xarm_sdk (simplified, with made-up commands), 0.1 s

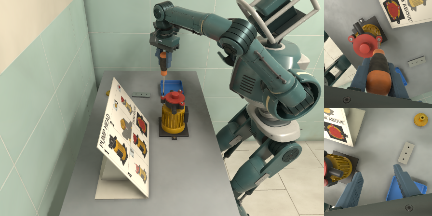R 404 -287 279, 39 15 -91, 35 -94 0, 56. L 431 -86 345, -5 -5 -100, 61 -79 1, 29. Base. Camera 644 824 808, -18 -78 -59, -98 20 3
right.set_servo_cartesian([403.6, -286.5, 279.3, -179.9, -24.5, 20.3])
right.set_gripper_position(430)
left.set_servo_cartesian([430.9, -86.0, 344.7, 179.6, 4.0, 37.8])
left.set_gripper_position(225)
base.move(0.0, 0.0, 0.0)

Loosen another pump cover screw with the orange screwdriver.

right.set_servo_cartesian([403.6, -286.4, 279.4, -180.0, -24.4, 20.3])
left.set_servo_cartesian([431.1, -85.4, 344.7, 179.4, 3.6, 7.3])
left.set_gripper_position(0)
